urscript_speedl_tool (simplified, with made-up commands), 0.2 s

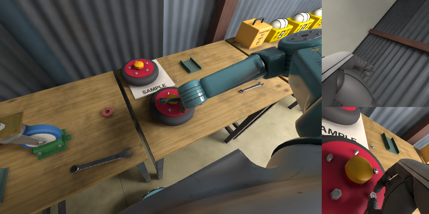R 100 478 352, 1 100 -1, 25 1 97, 7, tips 17 31 106, 18 61 108, 6 45 64. L -552 -97 72, -34 -2 94, 91 26 34, 96, tips 15 12 123, 21 -106 124, 4 -106 125. Base. Head -25 54. Camera 534, 0 81 59, 100 0 0

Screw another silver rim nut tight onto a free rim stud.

right: speedl(in_tool([0.000, 0.007, -0.001, -0.04, 0.02, -1.47]), a=5)
right: rq_move(248)
right: set_thumb([-0.001, 0.019, -0.001])
right: set_index([0.004, -0.024, 0.000])
right: set_middle([0.000, -0.001, 0.034])
left: speedl(in_tool([0.000, 0.000, 0.000, 0.00, 0.00, 0.00]), a=5)
left: rq_move(0)
left: set_thumb([0.000, 0.000, 0.000])
left: set_index([0.000, 0.000, 0.000])
left: set_middle([0.000, 0.000, 0.000])
set_base([0.000, 0.000, 0.00])
set_head([0.00, 0.00])
